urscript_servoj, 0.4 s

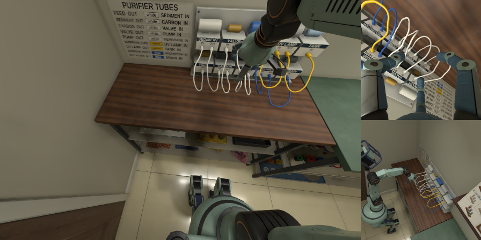R joints -8 -10 105 -12 49 -86, 459 27 269, 45 -7 -89, -12 98 -14, 73, tips 0 -45 147, 38 22 147, -39 22 146. Torso joints 173. Base. Head 6 60. Camera 44 216 566, 49 5 -87, 10 -100 0
servoj([-0.1375, -0.1694, 1.8317, -0.2023, 0.8471, -1.4989])
rq_move(124)
set_thumb([0.000, -0.045, 0.147])
set_index([0.038, 0.022, 0.147])
set_middle([-0.039, 0.022, 0.146])
set_torso([0.173])
set_base([0.000, 0.000, 0.0000])
set_head([0.0981, 1.0516])

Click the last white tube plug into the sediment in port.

servoj([0.2979, -0.2036, 1.8888, 0.2048, 0.8324, -2.0342])
set_thumb([0.000, -0.044, 0.147])
set_head([0.0975, 1.0502])
